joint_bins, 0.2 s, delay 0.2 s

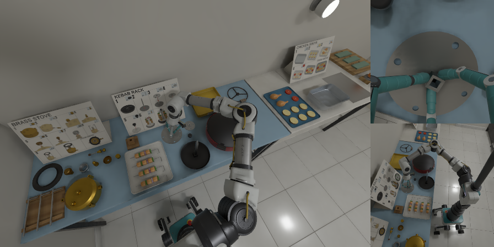R joints 117 45 -124 84 -67 68 128, 618 -212 15, 2 14 -99, 14 98 14, 16, tips 0 -11 198, 15 7 198, -14 6 199. Torso joints 260. Base. Camera 141 -44 930, 46 -27 -85, -50 -86 0

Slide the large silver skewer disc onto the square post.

130 129 129 128 129 131 128 1 128 128 128 128 129 128 128 129 128 128 128 128 128
